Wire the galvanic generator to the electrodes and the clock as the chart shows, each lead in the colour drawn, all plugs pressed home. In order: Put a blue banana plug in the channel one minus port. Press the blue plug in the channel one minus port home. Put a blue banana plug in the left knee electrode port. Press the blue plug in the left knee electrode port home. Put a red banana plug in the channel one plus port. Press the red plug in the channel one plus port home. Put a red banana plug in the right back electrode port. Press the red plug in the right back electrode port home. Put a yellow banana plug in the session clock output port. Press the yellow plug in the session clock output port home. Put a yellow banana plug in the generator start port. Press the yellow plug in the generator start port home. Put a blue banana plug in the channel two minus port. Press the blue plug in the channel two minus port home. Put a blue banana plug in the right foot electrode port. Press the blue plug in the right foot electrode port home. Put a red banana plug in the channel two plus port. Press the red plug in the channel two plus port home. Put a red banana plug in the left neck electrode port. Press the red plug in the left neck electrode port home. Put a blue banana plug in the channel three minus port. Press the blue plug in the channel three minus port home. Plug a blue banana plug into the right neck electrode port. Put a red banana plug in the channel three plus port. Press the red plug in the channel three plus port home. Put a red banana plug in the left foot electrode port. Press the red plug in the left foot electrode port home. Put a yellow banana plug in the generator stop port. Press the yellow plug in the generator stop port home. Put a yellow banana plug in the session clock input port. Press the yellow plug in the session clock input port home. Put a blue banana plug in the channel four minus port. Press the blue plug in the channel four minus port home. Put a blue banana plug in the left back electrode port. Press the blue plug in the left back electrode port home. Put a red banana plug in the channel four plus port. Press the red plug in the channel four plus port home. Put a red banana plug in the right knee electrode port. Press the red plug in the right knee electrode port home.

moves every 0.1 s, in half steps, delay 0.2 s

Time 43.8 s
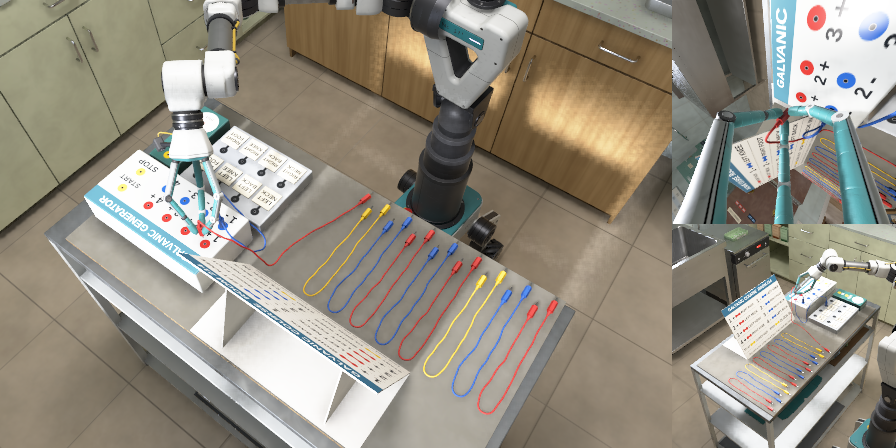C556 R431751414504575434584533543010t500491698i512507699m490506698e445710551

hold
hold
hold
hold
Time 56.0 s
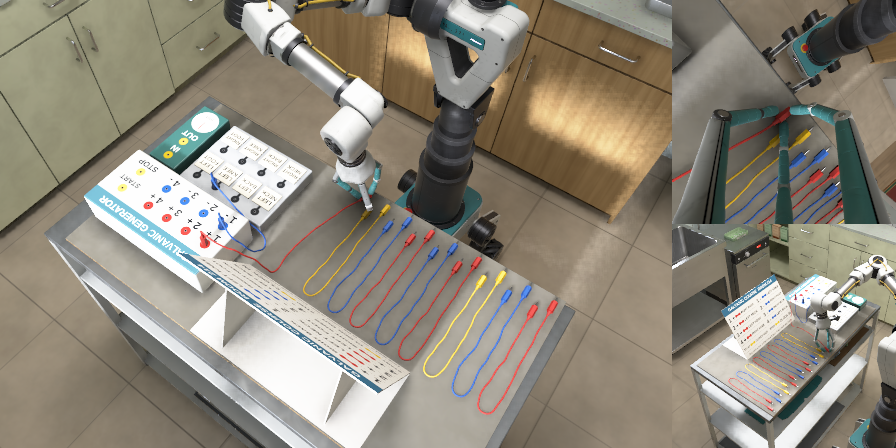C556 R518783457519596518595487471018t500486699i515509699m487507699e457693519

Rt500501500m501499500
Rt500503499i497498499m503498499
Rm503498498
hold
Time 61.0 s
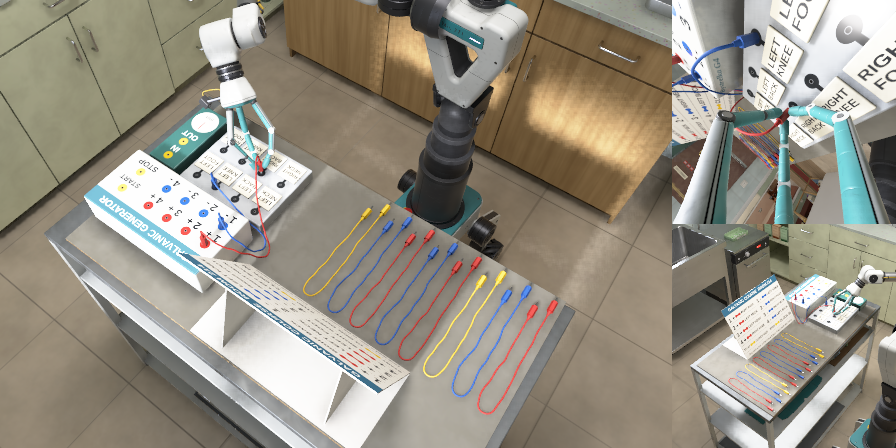C556 R456769471526575439565533569011t500490698i512508699m491506699e456714605

Rt499518493i479487490m529488487
Rt499520492i476484488m532487484
Rt499520492
R505502498t499519492m532487484
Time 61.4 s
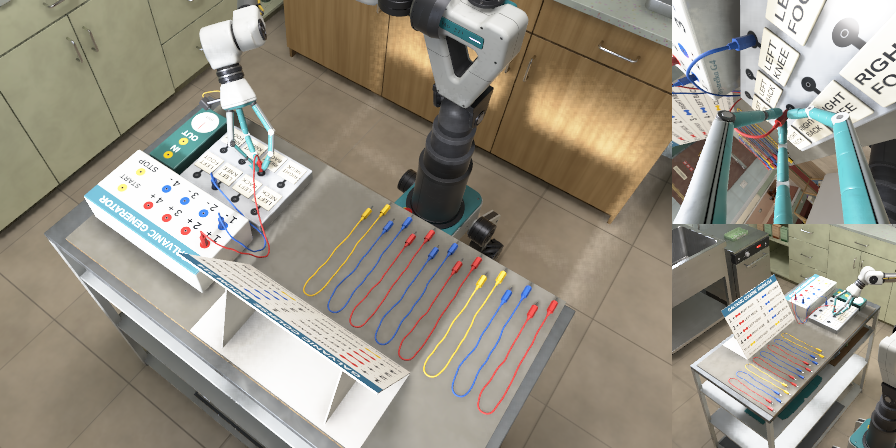C556 R455771471526575439565533569008t500491698i507508697m489504699e456714605

R505508498t499519492i477483488
R505516498
R505518498
Rt499515495i483487492m525490489
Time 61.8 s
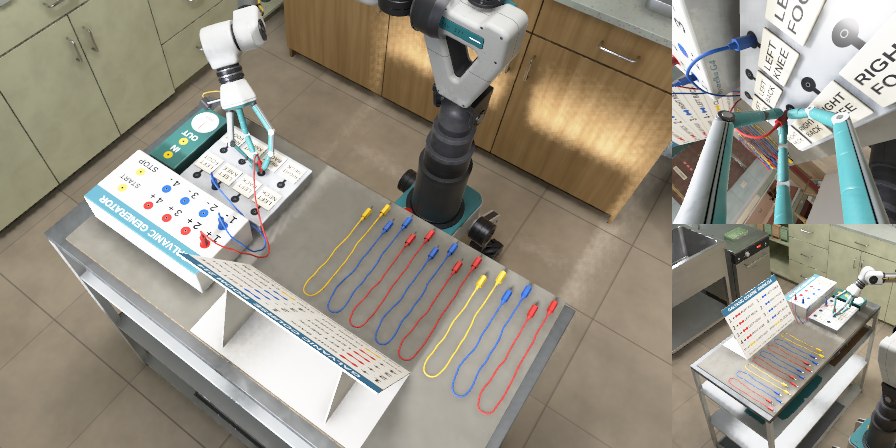C556 R455771471526575439565533569008t500492698i507508697m490504699e456714605

R505504498t500505498i494496498m509497497
R505496498t500499500i501500500m500501500
R505494498i502501500m500501500
R507492499500500500500t500499500m500501500
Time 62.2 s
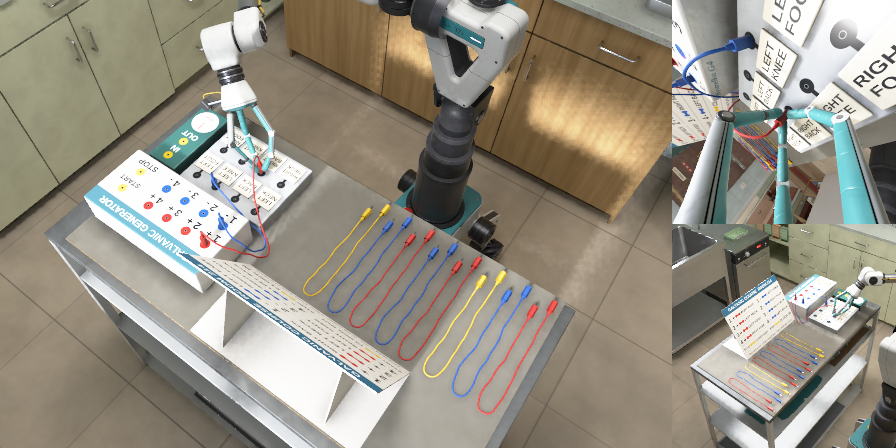C556 R455772471525576440565533569008t500491698i507508697m489504699e456715605

R508488497513500505500i502501500m500501499
R507482492528500511500t500499499
R509474488540500518500i501501500e468476429
R507470488544500520500
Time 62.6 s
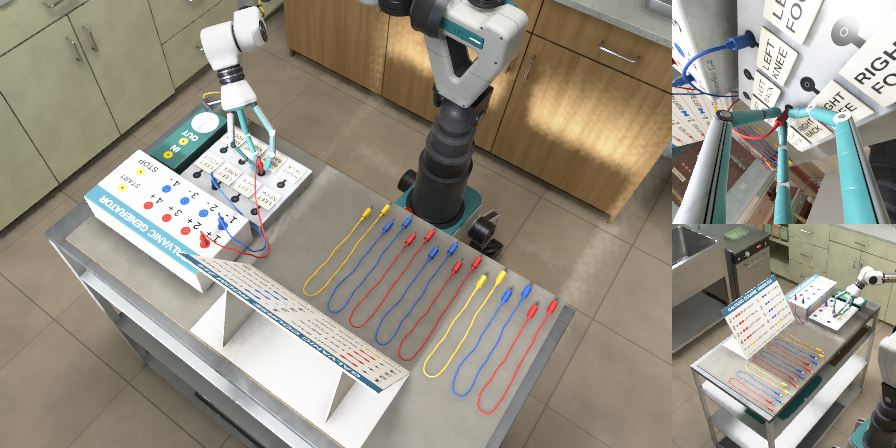C556 R456771471525577441564532569013t500488698i510509697m487506699e455714604

R508466490546500520500
R508468490546500520500t500498501i501499501m498502501
R506476490546500520500t500497502i502499502
R506484491544500520500t500496502i503499502
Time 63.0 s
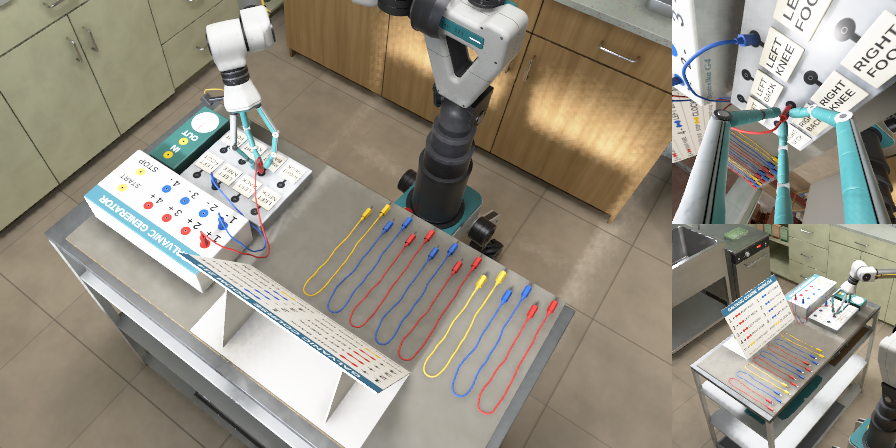C556 R456767471515592465561519577015t500488697i511510697m487506698e448708585

R505492493531500514500m499501500
Rt500498500i502500501
R504498501t500499500
hold
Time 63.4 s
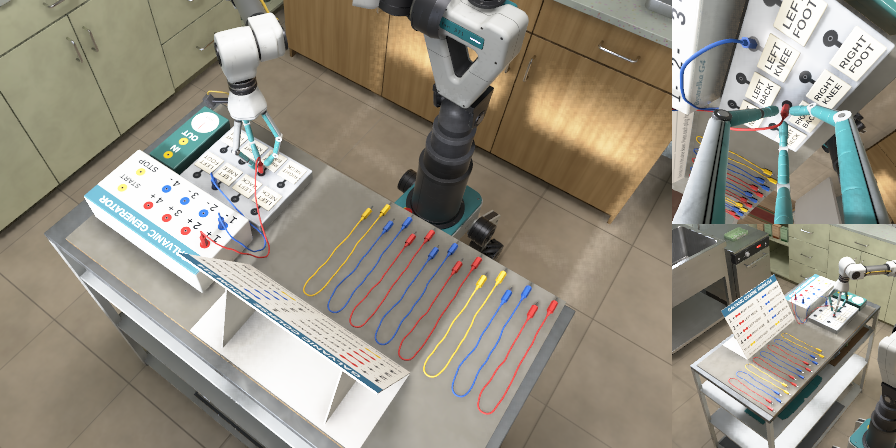C556 R456765471506599486560507580020t500484699i513509699m485508699e446704572

hold
hold
hold
hold
R504500500
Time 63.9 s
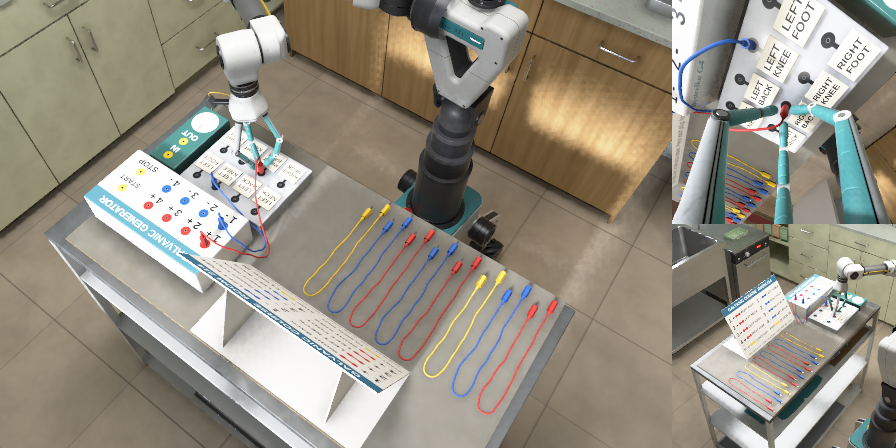C556 R456766471505599488560507580022t500483699i515509699m485508699e446704570

hold
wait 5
R504498500t500504500i496497500m504498500
R507498499
Rt500504500i496497500m504498500
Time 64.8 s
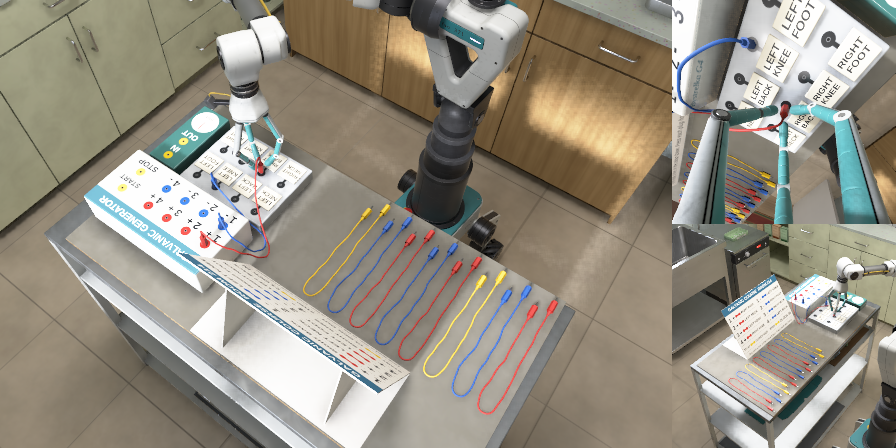C556 R456766471505599488560507580021t500483699i514509699m485508699e446704570

R505498498t500504500i496498500m504498500
Rt500504500i496498500m504498500
Rt500504500i496498500m504498500
Rt500501500i500499500m504498500
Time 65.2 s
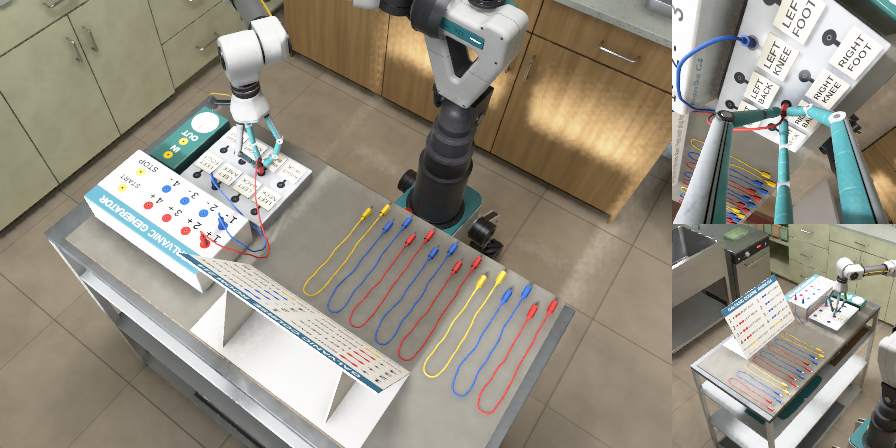C556 R457766471505599488560507580009t500489699i509505700m490505699e446704570

Rt500501500i497498499m502499500
Rt500505498i492495497m507496497
Ri492496497m505497497
R504508500t500506498m506497497
